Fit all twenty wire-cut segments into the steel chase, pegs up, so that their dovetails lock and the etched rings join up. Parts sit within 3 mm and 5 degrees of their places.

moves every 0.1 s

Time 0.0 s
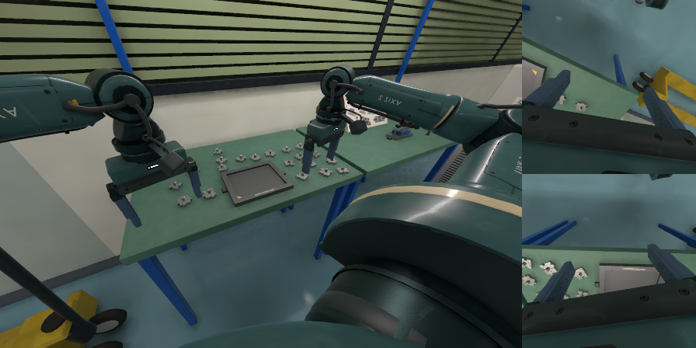C536 R543570361500600499424500435110e603529319 L454567316500600500423500436110e411510255

hold
B501499499
B505495497
B509490495
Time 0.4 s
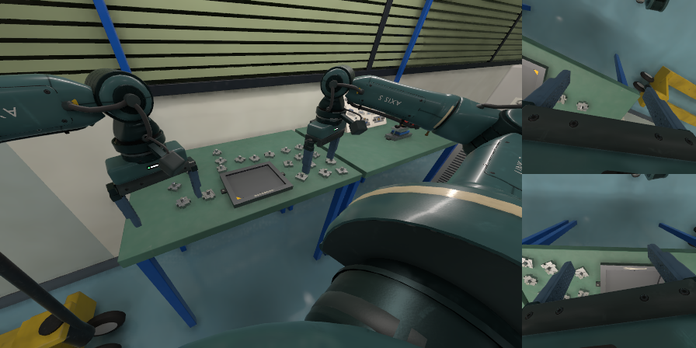C536 R543570361500600500424500435110e603529319 L454567316500600500423500436110e410510254

B514486492
B518482489
B522477487
B525473485
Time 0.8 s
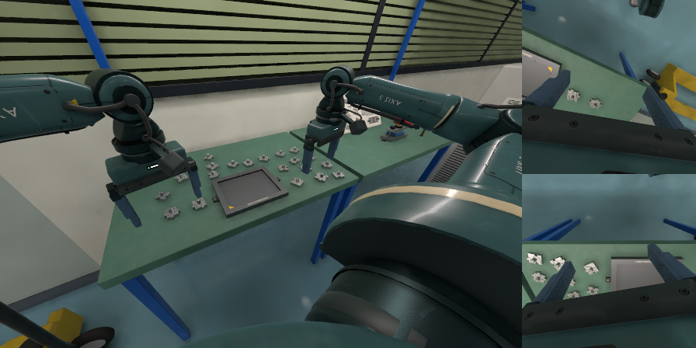C536 R543570361500600500424500435110e603529318 L454567316500600500423500436110e410510252

B528470483
B531468481
B533466480
B534464479
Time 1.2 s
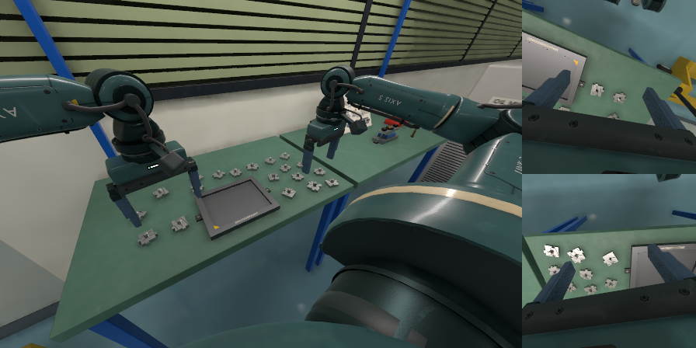C536 R543570361500600499424500435110e603529317 L455567316500600500423500436110e410510251

B535463479
B535463479
B535463478
B534465479
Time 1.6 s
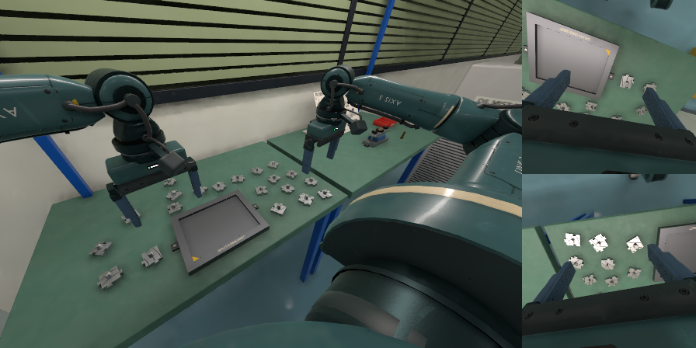C537 R543570361500600499424500435110e602529317 L454567316500600500423500436110e410510251

B532467480
B530468482
B528471483
B525474485
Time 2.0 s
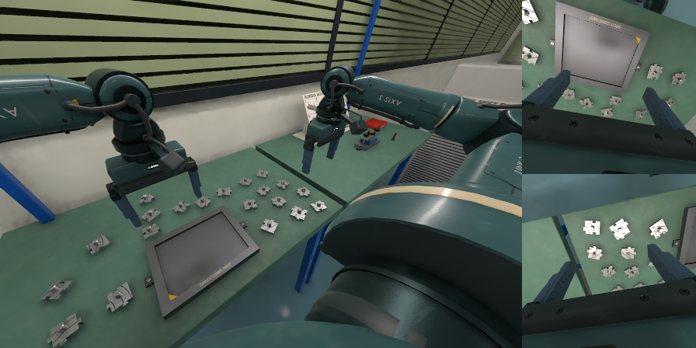C536 R543570361500600499424500435110e603529319 L454567316499600500423500436110e410510255

B521478487
B518481489
B514485491
B510490494
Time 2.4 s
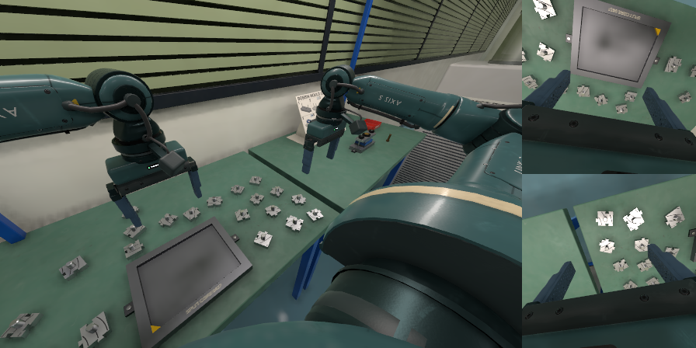C537 R543570361500600499424500435110e603529318 L454567316499600500423500436110e410510253

hold
hold
hold
hold
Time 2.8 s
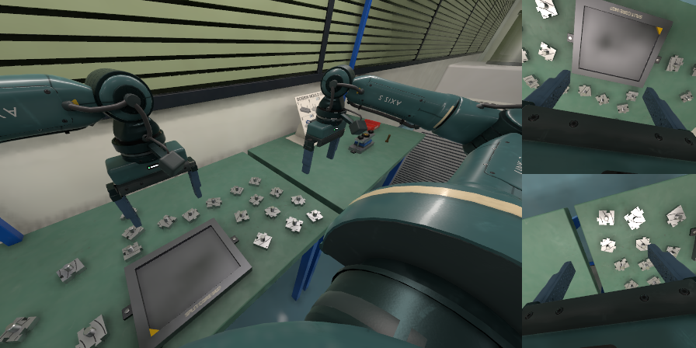C536 R543570361500600499424500435110e603529319 L454567316500600500423500436110e411510255

hold
hold
hold
R497503500500500500460 L496502498500500500460
R493508500500501500460 L490504495500499500460
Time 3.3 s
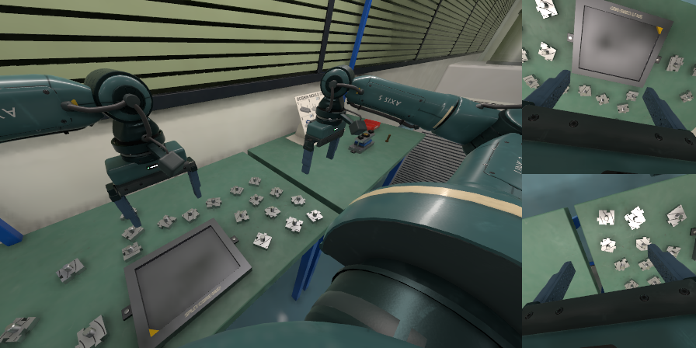C536 R543570361500600499424500435110e603530319 L454567316500600500423500436110e410510254

R484519500500501500460 L476509489500497500460
R474530500500502500460 L463513483500494500460
R466540500500503500460 L453517479500492500460
R461546500501504500460 L448520477500491500460
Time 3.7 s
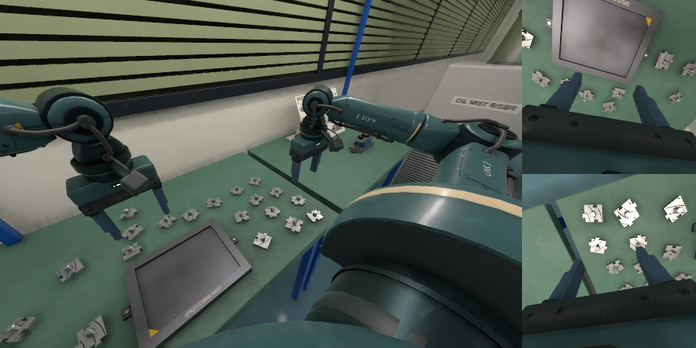C536 R532583361500600499422500438073e598539326 L439573309499600501429500430073e399513245

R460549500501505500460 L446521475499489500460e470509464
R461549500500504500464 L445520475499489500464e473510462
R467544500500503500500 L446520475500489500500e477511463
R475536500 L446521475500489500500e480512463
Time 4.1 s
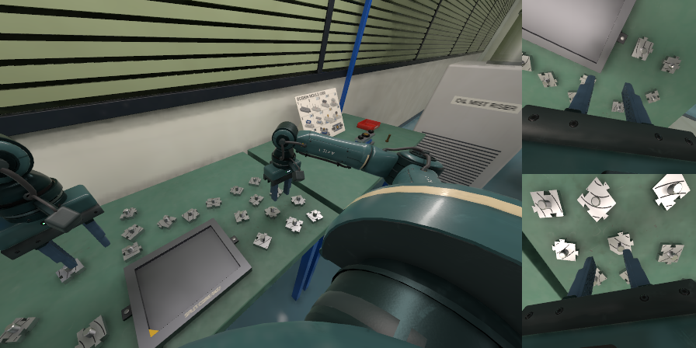C537 R516604361501600499418500443037e585558335 L415582298500600500442500419037e387517228

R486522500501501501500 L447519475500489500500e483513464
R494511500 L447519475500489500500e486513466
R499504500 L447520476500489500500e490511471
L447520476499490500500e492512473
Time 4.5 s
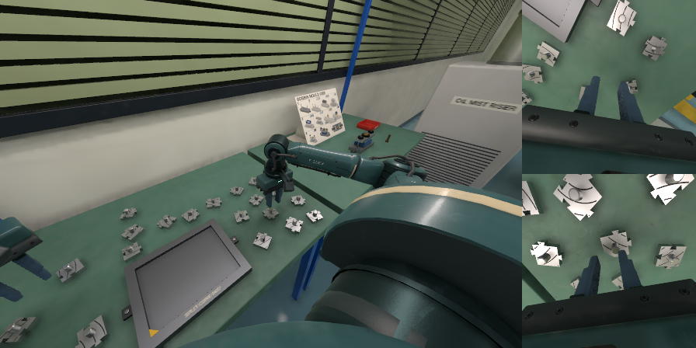C536 R512611361500600500418500443028e582562335 L391591287500600500456501410028e380523213

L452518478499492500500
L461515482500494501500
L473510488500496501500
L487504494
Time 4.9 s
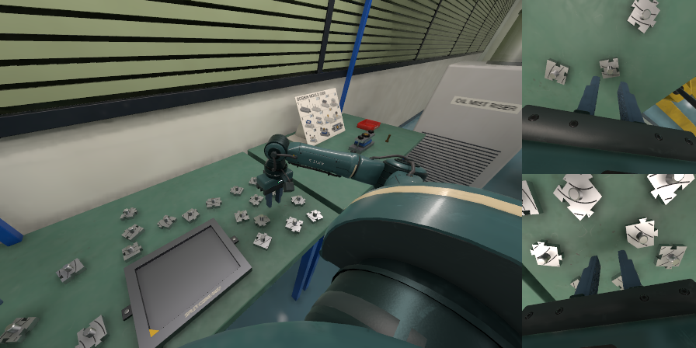C536 R512611361500600500418500443028e583562335 L373598279500600500465500406028e378528205

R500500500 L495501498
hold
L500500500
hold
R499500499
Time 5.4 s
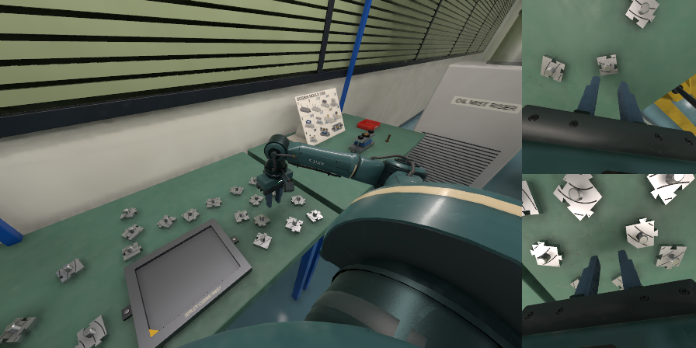C536 R512611361500600500418500443028e582562335 L372598278500600500465500406028e378528204

R496501496
R491502492
R483504484
R478505477
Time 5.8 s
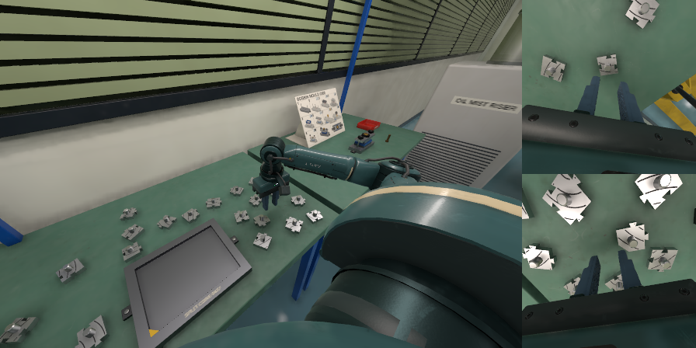C536 R507611357500600500418500443028e580564336 L372598278500600500465500406028e378528204

R481505481
R488504488
R495506495
R499509499
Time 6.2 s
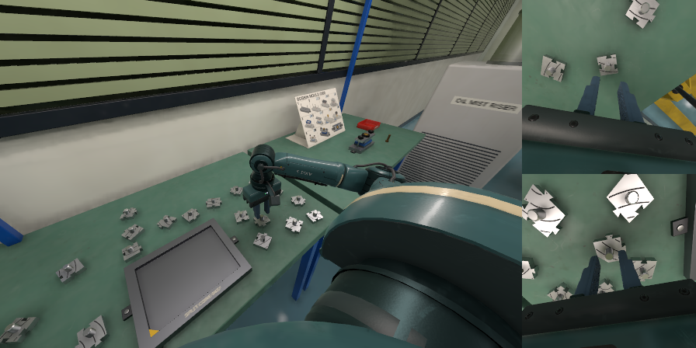C536 R502614351500600500418500443028e575568337 L372598278500600500465500406028e378528204

R500510500
R500510500
R500508500
R500505500500500500472
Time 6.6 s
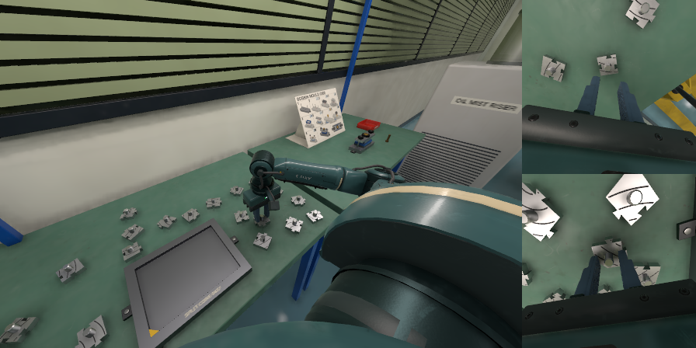C536 R502618351500600500418500443028e575570336 L372598278500600500465500406028e378528204

hold
hold
hold
hold
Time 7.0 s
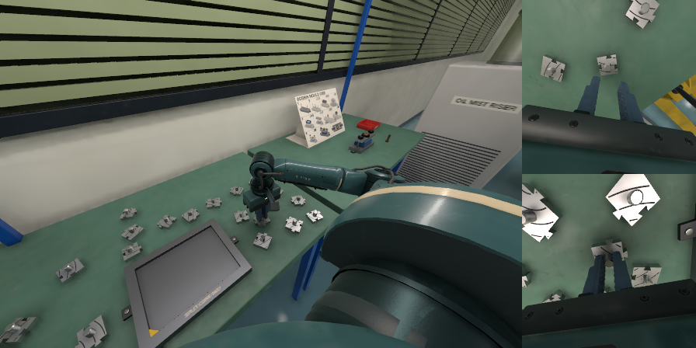C536 R502618351500600500418500443014e575570336 L372598278500600500465500406028e378528204

hold
R500499500
R500494500
R500488499500502500500
R497481496500511500500
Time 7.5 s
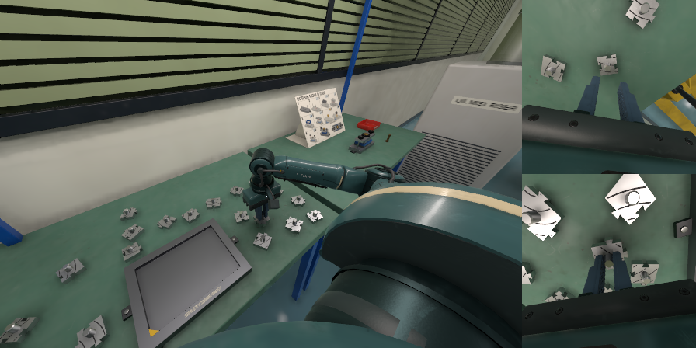C536 R502615350500600500416500446013e575569336 L372598278500600500465500406028e378528204

R493478492500520500500
R487482485499530500500e486503506
R480489477499539500500e482498509
R474495469500542500500e476497511
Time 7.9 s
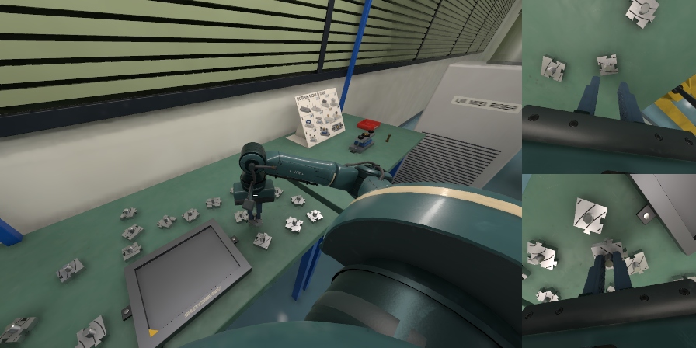C537 R496609344500600500401500486013e569569339 L372598278500600500465500406028e378528204

R470498464500542501500e471498511
R468499461500543501500e465498511
R467499460499544500500e461495511
R467499460499544500500e457495509
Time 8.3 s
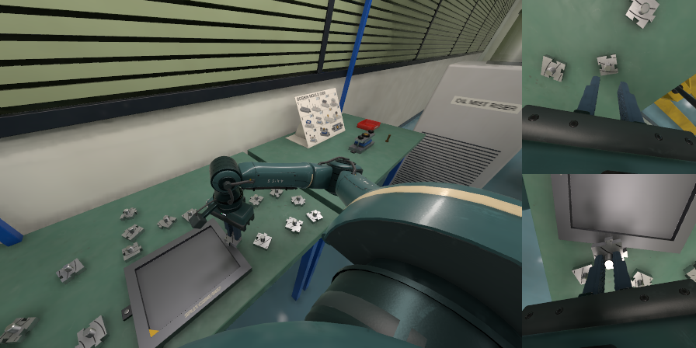C536 R482608327501600500413501549013e554568344 L372598278500600500465500406028e378528204

R467499461500543501500e455496506
R467500461500544501500e453495503
R468500461500543501500e452492500
R467499460499543501500e451493496
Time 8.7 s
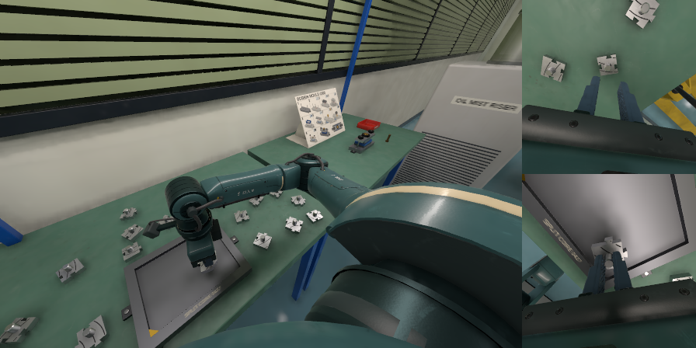C536 R468608309500600500461500592013e533565345 L372598278500600500465500406028e378528204

R467499460499544500500e450495491
R467499461500544500500e450496487
R469499463500544501500e454496484
R473499467500544501500e462500483
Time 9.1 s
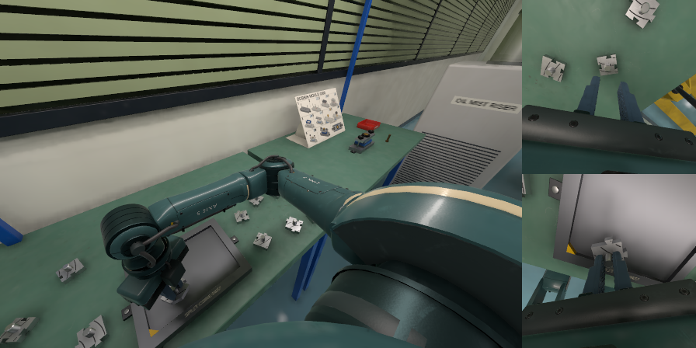C536 R452608290500600500535500594013e511563340 L372598278500600500465500406028e378528205

R478499473500541500500e469498484
R484500481500535500500e478495489
R490501489500527501500e488496494
R496503495500515501500
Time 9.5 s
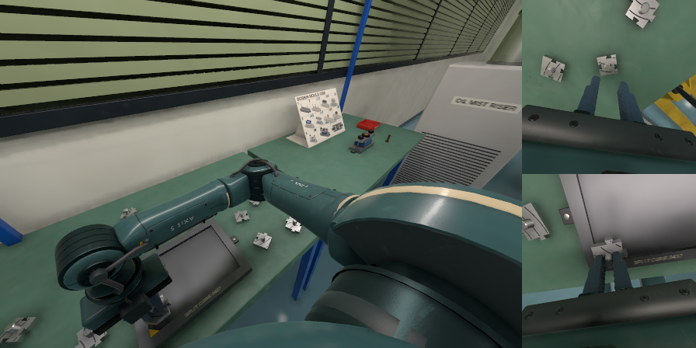C536 R446609283500600500574500567013e501562334 L372598278500600500465500406028e378528205

R499503499
R500502500
R500501500
hold
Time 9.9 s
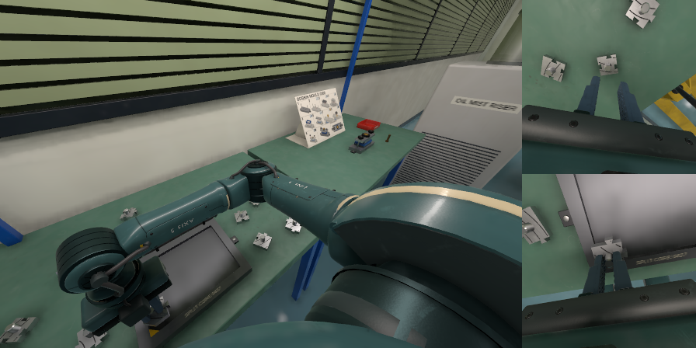C536 R446610283500600500575500566013e500563334 L372598278500600500465500406028e378528204

hold
hold
R501500499499500499500
R502501498498500498500
R502503498
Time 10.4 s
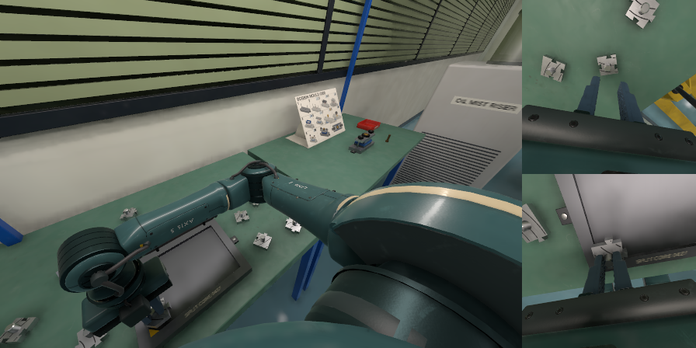C536 R447611282502600498575500566013e501563334 L372598278500600500465500406028e378528204

R501504499
R500504500500499500500
R500504501
R500504501
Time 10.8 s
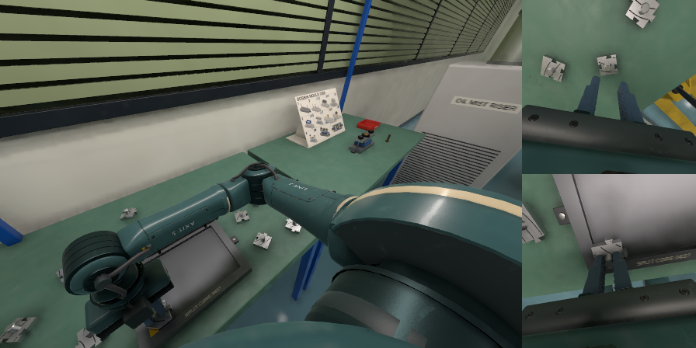C536 R447613282502600498574500567013e501564334 L372598278500600500465500406028e378528204

R500504500
R500504500
R500504500
R500504500
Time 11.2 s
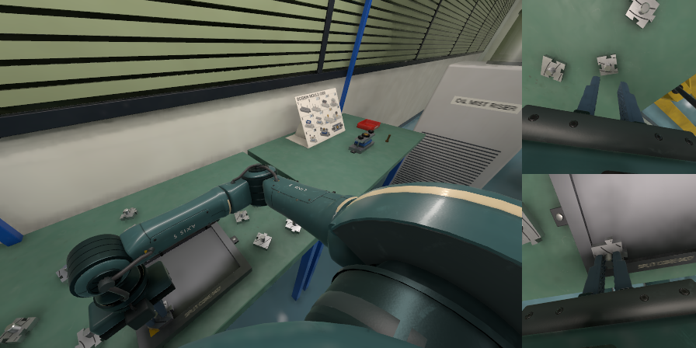C536 R447615282502600498574500567013e501565334 L372598278500600500465500406028e378528204

R500504500
R500504500500500500515
hold
R500499500
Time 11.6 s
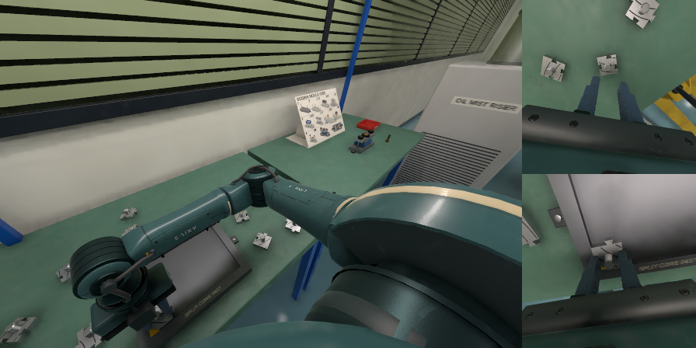C536 R447616282502600498574500567028e501566334 L372598278500600500465500406028e378528204

hold
hold
hold
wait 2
R500495500 L500505500
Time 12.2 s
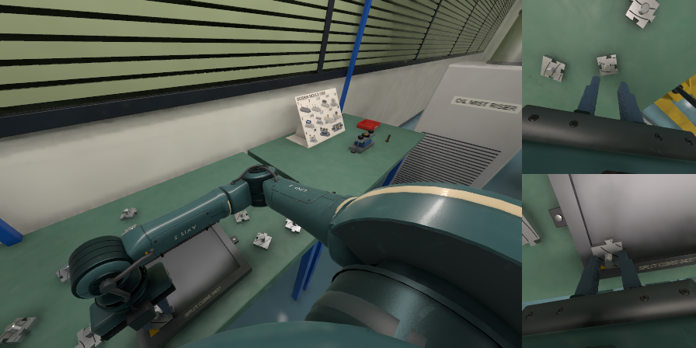C536 R447615282502600498574500567028e501566334 L372598278500600500465500406028e378528204

R500490500 L500511500
R501484501 L500522500
R504481505500498500500 L500529500
R513483515500494500500 L500524500
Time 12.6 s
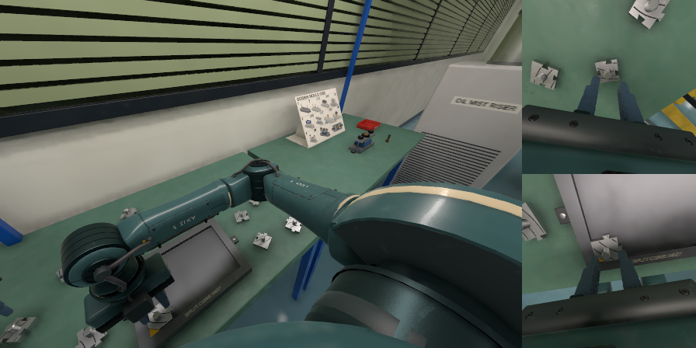C536 R448608284502600499572500569028e502563335 L372608278500600499465500406028e378532206

R522487526500488500500 L500514500
R530492537500481500500 L501506500
R537494545500474500500
R540495548500470500500
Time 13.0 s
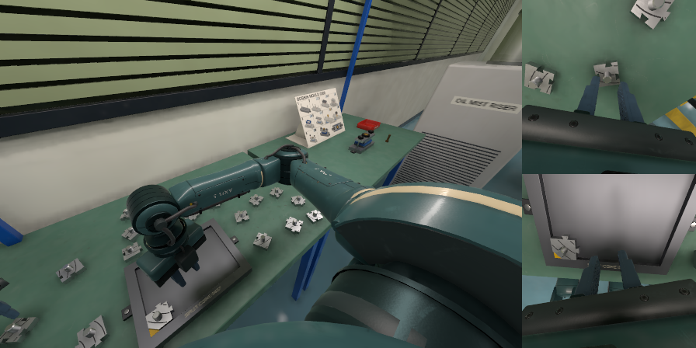C536 R462605301501600499546500589028e519558344 L372611278500600500465500406028e378534206

R540495548501467500500
R540495548501465500500
R540495547500465500500
R540495547500466500500
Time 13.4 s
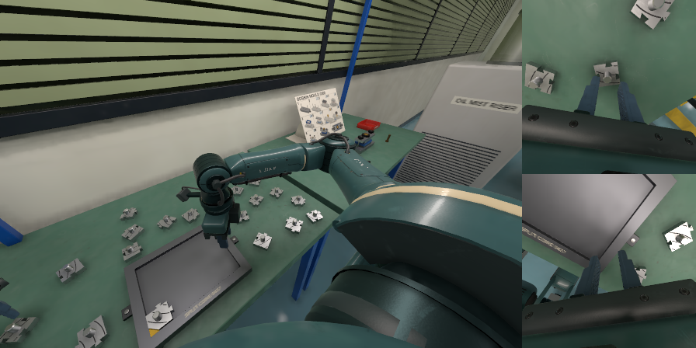C536 R480602323500600500496500600028e547553349 L372611278500600500465500406028e378534206

R540494548501466500500
R539495548501465500500
R539495548500465499500
R540495547500467499500
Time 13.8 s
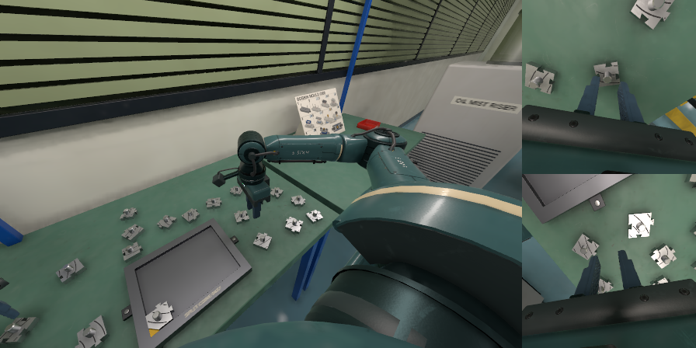C536 R498600345500600500446500584028e571548344 L372611278500600500465500406028e378534206

R539495547500469500500
R535495542500474500500
R530496536500481500500
R521498524500488500500
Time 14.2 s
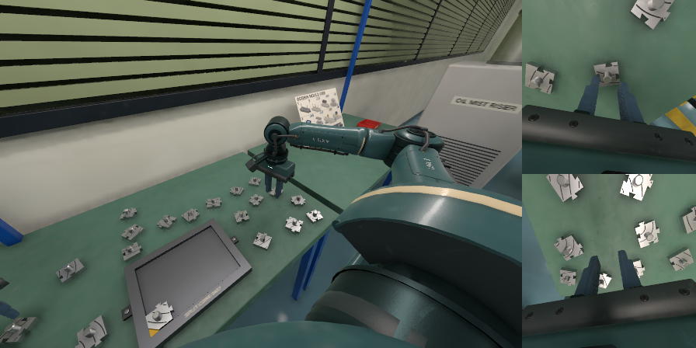C536 R512598362499600499421500561028e583545338 L372611278500600500465500406028e378534206

R511499512501494499500
R504499505
hold
hold
hold
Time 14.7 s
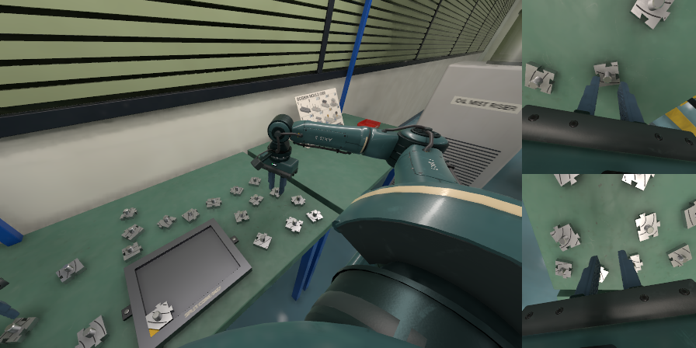C536 R514598364500600500419500558028e584544337 L372611278500600500465500406028e378534206

L500506501
L501512502
L501514501
L500513501
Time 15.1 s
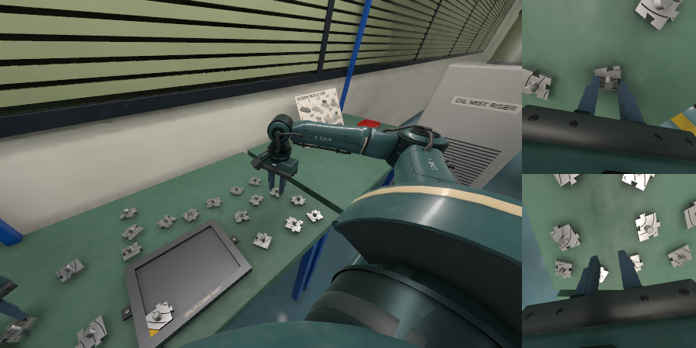C536 R514598364500600500419500558028e584544337 L373615279500600500465500406028e378535207

L500510500
L500506500500500500472
hold
hold
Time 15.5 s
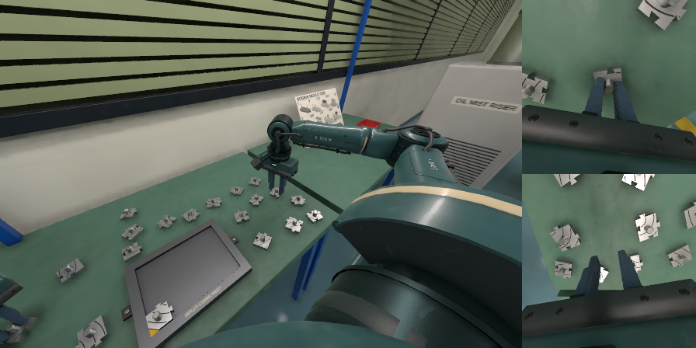C536 R514598364500600500419500558028e584544337 L372618279500600500465500406014e378537208

L500500500
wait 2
L500499500
L500493500
L501484500500498500500
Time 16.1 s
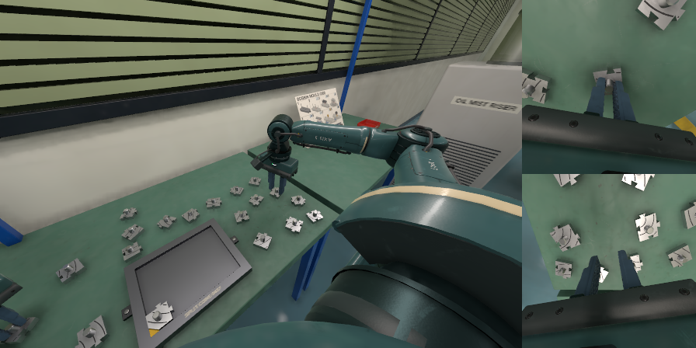C536 R514598364500600500419500558028e584544337 L373617279500600500465500406013e378536208

L506476503500492500500
L513472507500485500500e502483503
L527476512500474500500
L539485517500464500500
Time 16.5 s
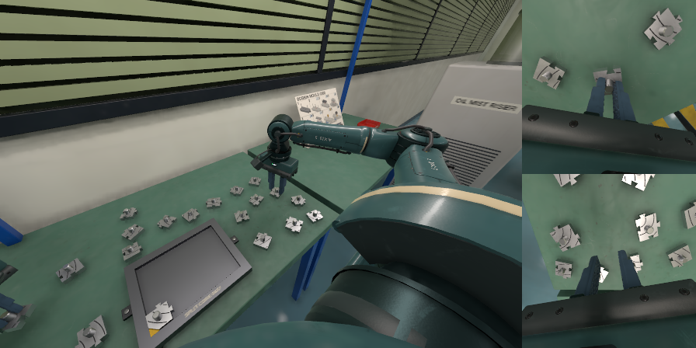C536 R514598364500600500419500558028e584544337 L377607281500600500483500402013e378530209

L550493519500460500500
L557497519500458500500
L560499516500457500500
L561500513500456500500e512492533
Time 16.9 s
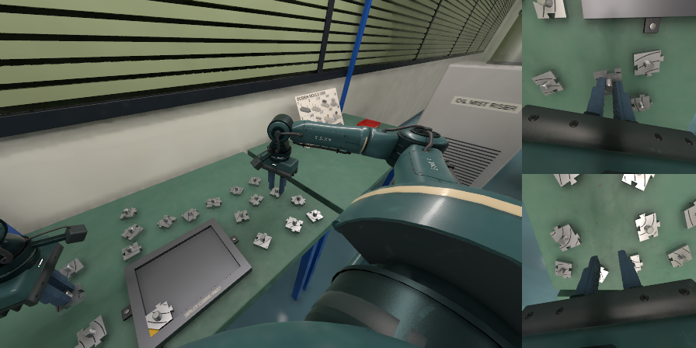C536 R514598364500600500419500558028e584544337 L400604289500600500543500410013e381527221

L562500509500456500500e514490533
L562499505500456500500e516490532
L561499501500457500500e518493532
L561500498500457499500e521492532
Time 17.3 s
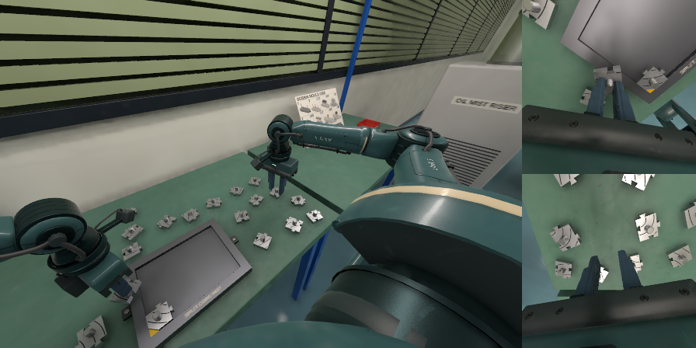C536 R514598364500600500419500558028e584544337 L427604292499600500589501455013e388523236

L557500496500457499500
L548500494500460500500
L534500494500468500500
L520500496500478500500
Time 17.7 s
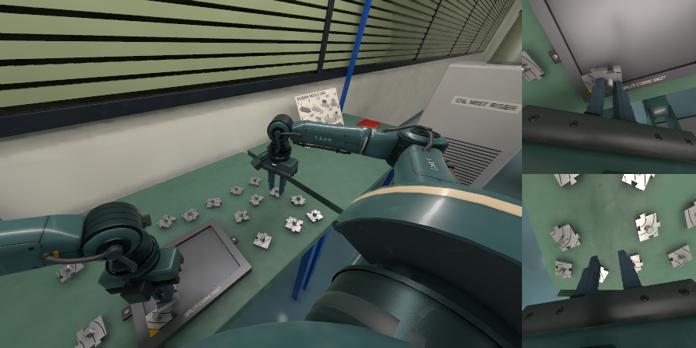C536 R514598364500600500419500558028e584544337 L452605290500600500598500520013e397520247

L509501498500488500500
L503501499
L501501500
L500501500
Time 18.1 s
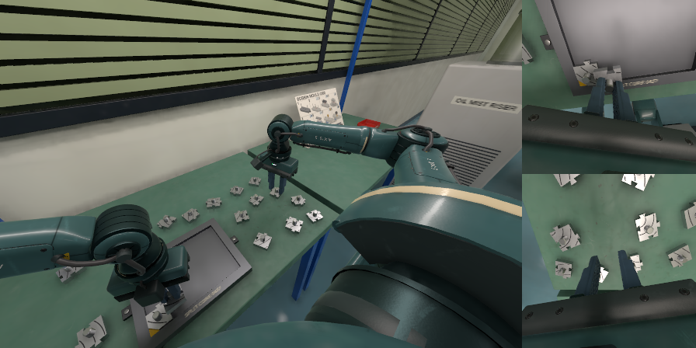C536 R514598364500600500419500558028e584544337 L455605289500600500595500530013e399520249

hold
hold
hold
L500501500
L501503501
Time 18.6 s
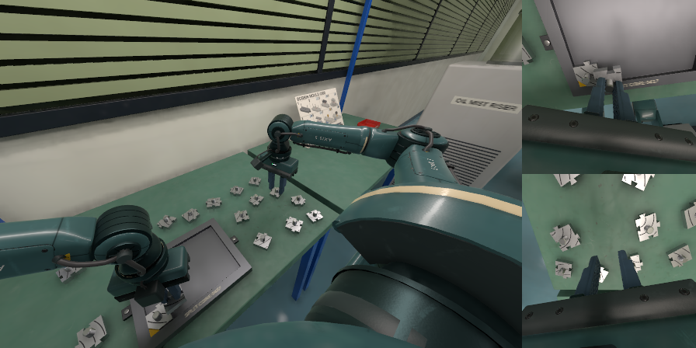C536 R514598364500600500419500558028e584544337 L455606289500600500595500530013e399520249

L501504501
L501505500
L500505500
L499505500
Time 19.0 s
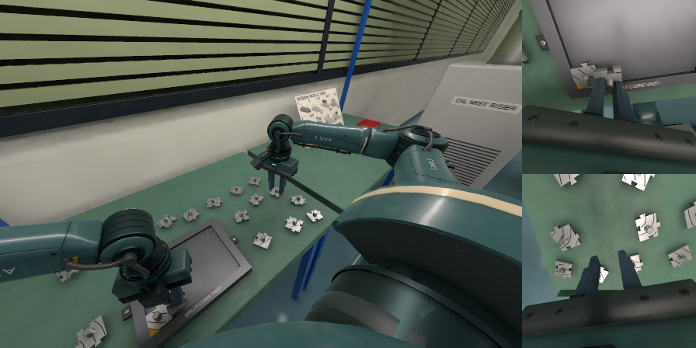C536 R514598364500600500419500558028e584544337 L455608289500600500595500530013e399522250

L500505500
L500505500
L500505500
L500505500
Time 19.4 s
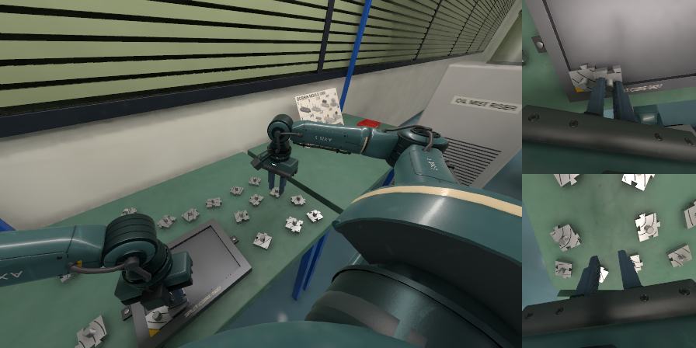C536 R514598364500600500419500558028e584544337 L455610289500600500595500530013e399523250

L500505500
L500505500
L500505500
L500504500
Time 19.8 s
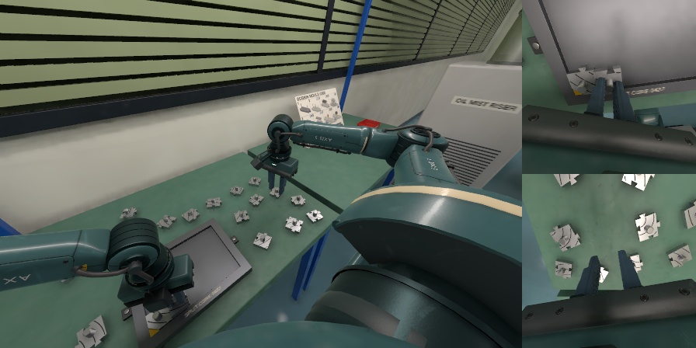C536 R514598364500600500419500558028e584544337 L455613289500600500595500530013e399525251

L500504500
L500505500
L500504499500501500515
L500502500
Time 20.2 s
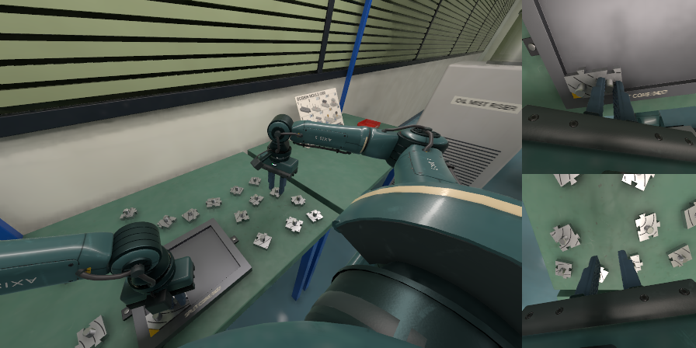C536 R514598364500600500419500558028e584544337 L455615289500600500596500530014e399526251

hold
hold
hold
hold
L500495499
